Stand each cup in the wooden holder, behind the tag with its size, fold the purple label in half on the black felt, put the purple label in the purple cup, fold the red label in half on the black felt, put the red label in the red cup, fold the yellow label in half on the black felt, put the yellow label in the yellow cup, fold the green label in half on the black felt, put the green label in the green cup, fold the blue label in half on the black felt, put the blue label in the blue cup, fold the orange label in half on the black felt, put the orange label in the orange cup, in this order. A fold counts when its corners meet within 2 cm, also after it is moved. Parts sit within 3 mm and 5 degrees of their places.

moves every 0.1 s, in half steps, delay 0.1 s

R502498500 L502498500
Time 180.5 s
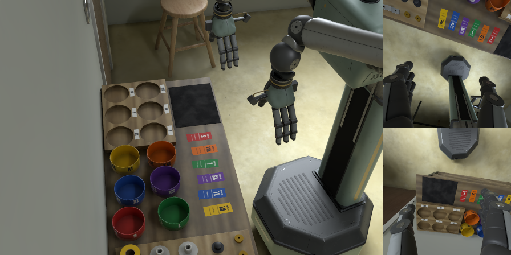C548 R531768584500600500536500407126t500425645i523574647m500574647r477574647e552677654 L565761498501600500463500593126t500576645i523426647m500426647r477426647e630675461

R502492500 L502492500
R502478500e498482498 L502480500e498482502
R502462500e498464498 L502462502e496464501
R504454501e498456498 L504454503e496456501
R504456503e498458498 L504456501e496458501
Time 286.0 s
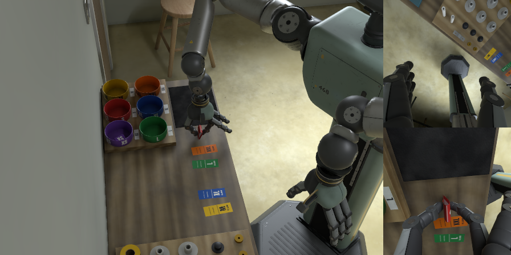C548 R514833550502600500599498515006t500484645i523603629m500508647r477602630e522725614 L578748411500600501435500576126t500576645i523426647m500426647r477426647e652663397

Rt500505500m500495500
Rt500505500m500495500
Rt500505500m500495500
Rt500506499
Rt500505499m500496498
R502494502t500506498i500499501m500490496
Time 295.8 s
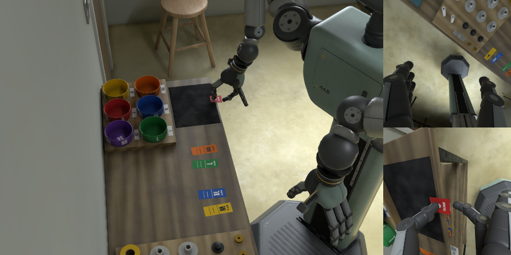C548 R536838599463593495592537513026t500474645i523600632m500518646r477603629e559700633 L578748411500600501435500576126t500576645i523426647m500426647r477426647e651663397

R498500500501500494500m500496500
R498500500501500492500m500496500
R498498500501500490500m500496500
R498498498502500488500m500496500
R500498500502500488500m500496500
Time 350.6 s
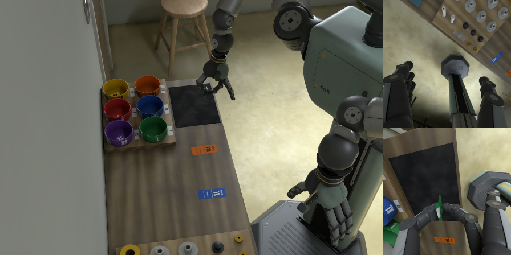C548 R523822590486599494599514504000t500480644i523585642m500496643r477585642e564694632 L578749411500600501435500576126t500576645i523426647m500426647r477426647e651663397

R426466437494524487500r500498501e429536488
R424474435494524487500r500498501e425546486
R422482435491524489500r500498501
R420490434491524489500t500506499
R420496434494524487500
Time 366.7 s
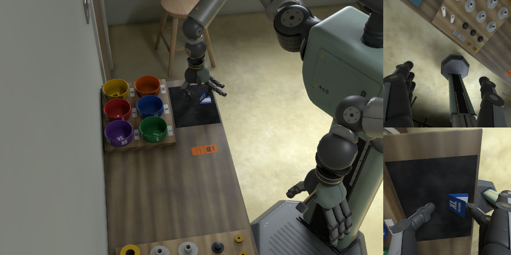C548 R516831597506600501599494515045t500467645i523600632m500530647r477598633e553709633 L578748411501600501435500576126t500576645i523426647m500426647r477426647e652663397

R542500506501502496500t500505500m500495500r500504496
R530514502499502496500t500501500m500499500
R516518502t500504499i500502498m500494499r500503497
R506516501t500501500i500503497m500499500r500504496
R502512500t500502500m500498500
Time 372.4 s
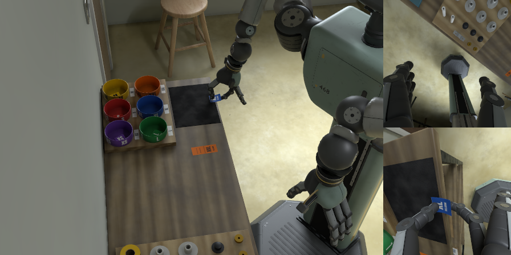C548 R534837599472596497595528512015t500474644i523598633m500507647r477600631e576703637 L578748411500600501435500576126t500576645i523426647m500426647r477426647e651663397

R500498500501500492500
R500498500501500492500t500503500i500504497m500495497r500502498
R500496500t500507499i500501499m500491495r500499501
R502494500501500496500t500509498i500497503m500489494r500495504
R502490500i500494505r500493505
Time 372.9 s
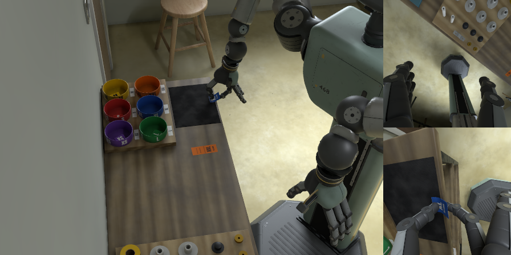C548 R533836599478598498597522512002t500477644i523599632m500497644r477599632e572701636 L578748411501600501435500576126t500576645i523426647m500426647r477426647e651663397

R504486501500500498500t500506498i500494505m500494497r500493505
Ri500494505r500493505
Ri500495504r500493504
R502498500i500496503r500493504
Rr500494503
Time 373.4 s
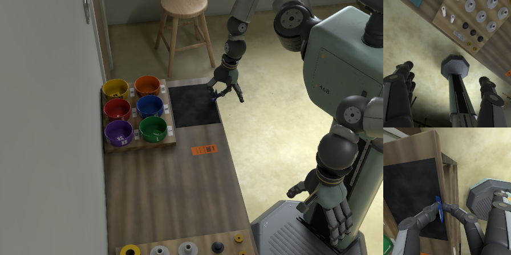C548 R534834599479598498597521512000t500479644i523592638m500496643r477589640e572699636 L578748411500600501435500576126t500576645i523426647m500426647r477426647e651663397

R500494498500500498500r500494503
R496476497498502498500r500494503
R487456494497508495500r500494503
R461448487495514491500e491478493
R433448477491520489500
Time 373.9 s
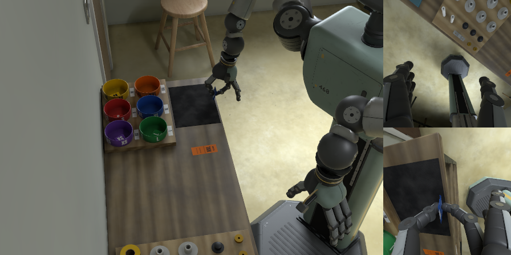C548 R531828598482598497598518508000t500479644i523589640m500496643r477579645e572695634 L578748411500600501435500576126t500576645i523426647m500426647r477426647e651663397

R413450470492524487500
R409456469492524485500
R407462469490524486500e440528494
R408468467490524486500
R404478464492524487500
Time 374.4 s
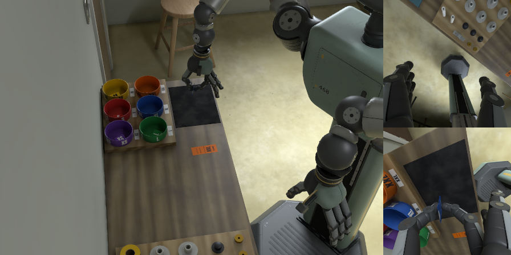C548 R507817590494599491599505485000t500479644i523589640m500496643r477578645e556699632 L578749411501600501435500576126t500576645i523426647m500426647r477426647e651663397

R404488464492522487500
R402494466492522487500
R402500466491524489500
R408508467491522489500
R421518471493518489500
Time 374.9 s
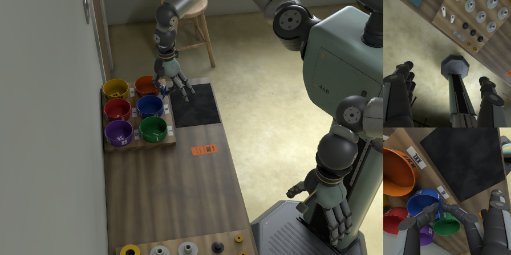C548 R480815580504599483593490464000t500479644i523589640m500496643r477578645e534712624 L578749411500600501435500576126t500576645i523426647m500426647r477426647e652663397

R450536481495512493500
R479550491
R496548499
R502540502
R504522501
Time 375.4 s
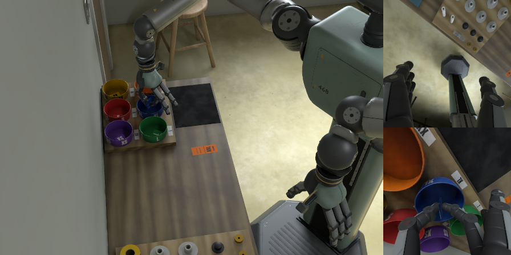C548 R471826577507598480589485458000t500479644i523589640m500496643r477578645e526720617 L578748411500600501435500576126t500576645i523426647m500426647r477426647e652663397

R502506500
hold
hold
R504490501502500502500
R504484503t500504499i500503498m500501499r500506497
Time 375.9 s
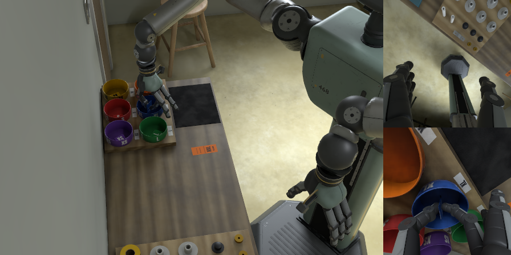C548 R471828577507598480589485458000t500479644i523589640m500496643r477578645e526720617 L578748411501600501435500576126t500576645i523426647m500426647r477426647e652663397

R504480503t500501501i500504497m500514503r500514492
R504478499t500499501i500511492m500523503r500518490
R506474497m500521503r500516489
R506468497t500498501r500513490
R508466497i500507494
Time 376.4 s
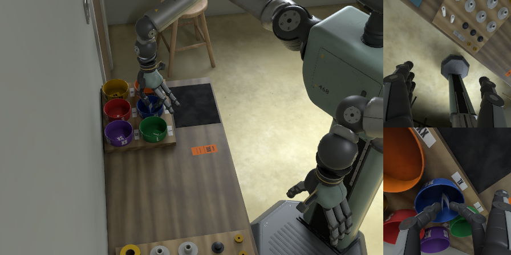C548 R471824577506598481590486458017t500479644i523596635m500514646r477595636e527718619 L578748411501600501435500576126t500576645i523426647m500426647r477426647e652663397

R508466497i500504496
R506470499i500504496m500501500
R504476501i500502498
R502486498
hold
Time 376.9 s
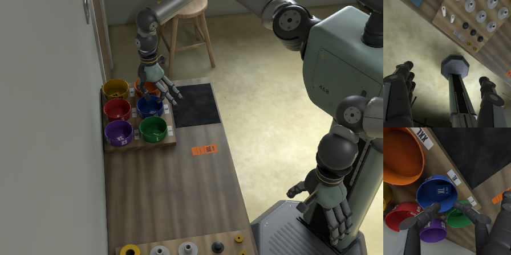C548 R472816577506598481590486458024t500478645i523602629m500520647r477602629e529716620 L578748411500600501435500576126t500576645i523426647m500426647r477426647e652663397

hold
R504496501
hold
R504498499t500498500m500502500
R518498484502498502500t500495500m500505500
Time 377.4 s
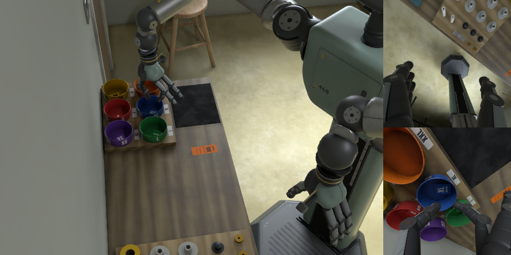C548 R472815576506598481590486458024t500478645i523603629m500520647r477603629e530715620 L578748411501600501435500576126t500576645i523426647m500426647r477426647e652663397

R537498467502492502500t500492500m500508500e507502507
R557498449506482503500t500489500m500511500
R570498435507472505500t500488500m500512500
R576500430509466505500t500490500m500510500
R577500428509466505500
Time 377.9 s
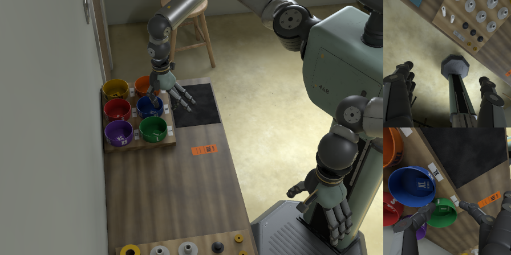C548 R485816565505599486596491472049t500466645i523603629m500533647r477603629e531715621 L578748411501600501435500576126t500576645i523426647m500426647r477426647e652663397

R576510430509466505500
R574520432507466505500
R574530432507466505500
R570540433509466505500
R565546438509470505500
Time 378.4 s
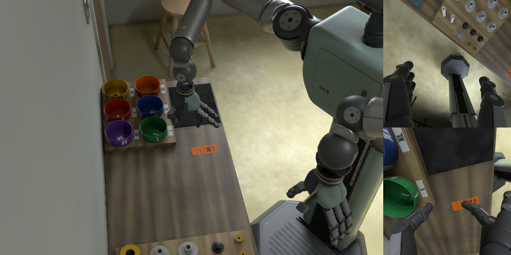C548 R505821546503600496600497503058t500462645i523603629m500537647r477603629e523721615 L578748411501600501435500576126t500576645i523426647m500426647r477426647e652663397

R560548444507474505500
R546542458504484503500
R532532474
R518516486
hold
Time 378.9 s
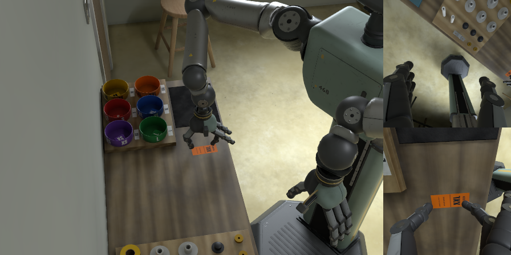C548 R517832534501600501598499519058t500462645i523603629m500537647r477603629e513736602 L578748411500600501435500576126t500576645i523426647m500426647r477426647e652663397

hold
hold
R502500500
R506502501
R510504501
R510504501498498500500
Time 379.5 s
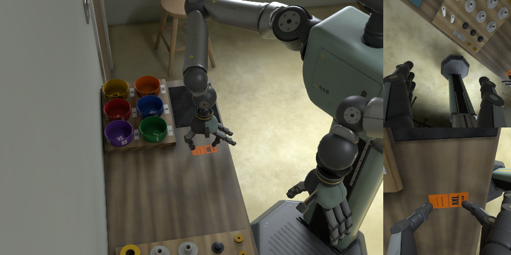C548 R517833535501600500598499519058t500462645i523603629m500537647r477603629e514736602 L578748411500600501435500576126t500576645i523426647m500426647r477426647e652663397

R510506501
R506508501
R504510501
R502510500
R502510500
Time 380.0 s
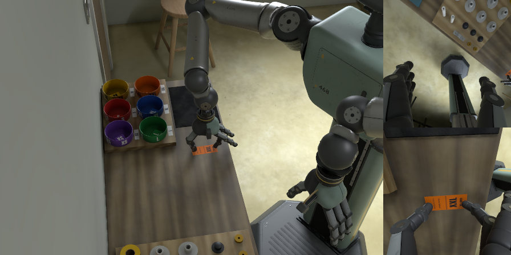C548 R518835535501600500598499520058t500462645i523603629m500538647r477603629e514736603 L578748411500600501435500576126t500576645i523426647m500426647r477426647e652663397

R502498500t500499500
hold
hold
hold
hold
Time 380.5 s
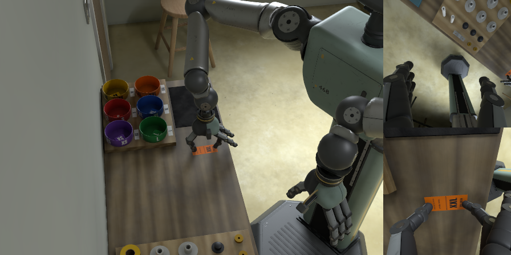C548 R518835535501600500598499520059t500461645i523603629m500538647r477603629e514736603 L578748411501600501435500576126t500576645i523426647m500426647r477426647e652663397

hold
R502502500
R502504498
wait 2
R502504502t500502500m500498500
R501504504t500505500m500495500
hold
Rt500505500
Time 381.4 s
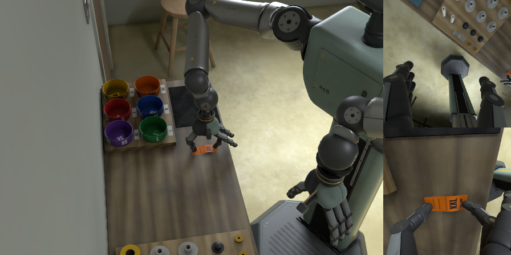C548 R518835535501600499598499520056t500462645i523603629m500536646r477603629e514736603 L578749411500600501435500576126t500576645i523426647m500426647r477426647e652663397

Rt500505500m500495500
Rt500505500
Rt500505500m500496501
Rt500505500m500496501
Rt500505500m500496501
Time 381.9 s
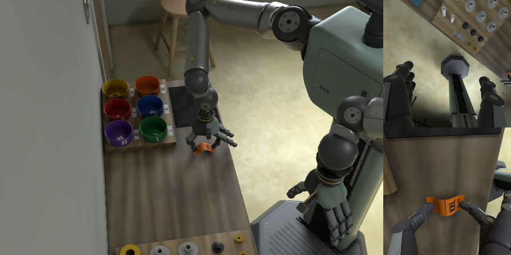C548 R518835535500600499598500520049t500465645i523603629m500532646r477603629e514736603 L578748411500600501435500576126t500576645i523426647m500426647r477426647e652663397

R502504502t500505500m500495500
Rt500505500m500495500
Rt500505500m500495500
Rt500505500m500495500
Rt500505500m500495500
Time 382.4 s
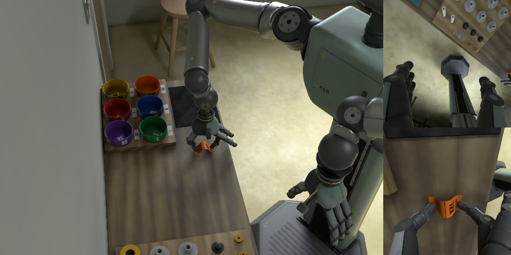C548 R518835535500600499598500520039t500470645i523603629m500526646r477603629e514736603 L578748411500600501435500576126t500576645i523426647m500426647r477426647e652663397

R504498503t500505500m500495500
R506492503t500505500m500496500
R502488500t500505500m500496500
R502488500t500505500m500496500
R504492501t500505500m500496500
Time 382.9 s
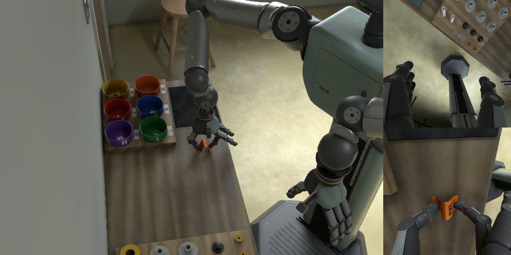C548 R518834535501600500598499520026t500476645i523603629m500520646r477603629e514736603 L578748411501600501435500576126t500576645i523426647m500426647r477426647e652663397

R504494501t500505500m500496500
Rt500505500m500496500
Rt500505500m500496500
Rt500505500m500496500
Rt500505500m500495500
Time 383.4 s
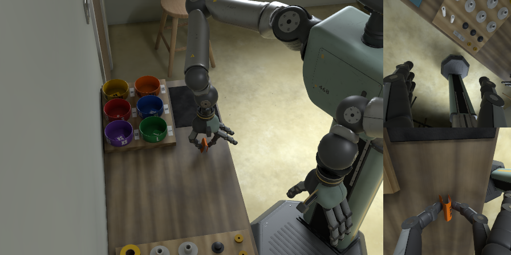C548 R518833535501600500598499520012t500483645i523603629m500513646r477603629e514735603 L578748411500600501435500576126t500576645i523426647m500426647r477426647e652663397

Rt500505500m500495500
Rt500505500m500495500
Rt500505500m500495500
Rt500505500m500495500
Rt500505500m500495500
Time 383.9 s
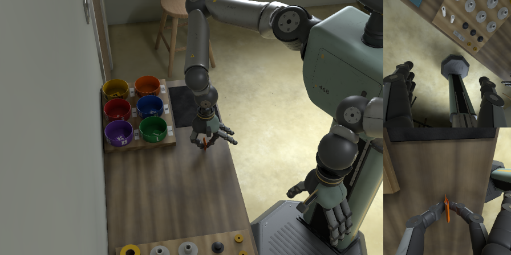C548 R518833535501600500598499520000t500490645i523603629m500507647r477603629e514735603 L578748411500600501435500576126t500576645i523426647m500426647r477426647e652663397

Rt500506499m500494499
Rt500507499m500495499
Rt500506497i500499501m500492496r500499501
R503484506t500509496i500495504m500486494r500495504
R504464517t500512494i500494505m500481491r500494505
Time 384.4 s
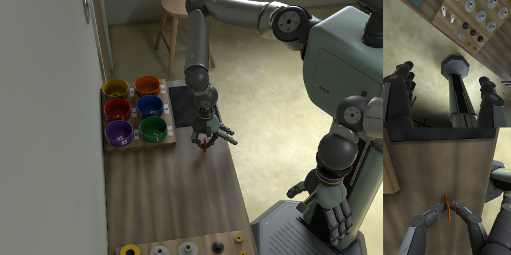C548 R519833535501600500598499520000t500491646i523602629m500508648r477602630e514735603 L578748411501600501435500576126t500576645i523426647m500426647r477426647e652663397

R504464547i500494505r500494505
R507480582502500498500i500494505r500494505
R508494602503500490500i500494505r500494505
R505498608503502480500i500493505r500493505
R503500607504502474500i500493504r500493504
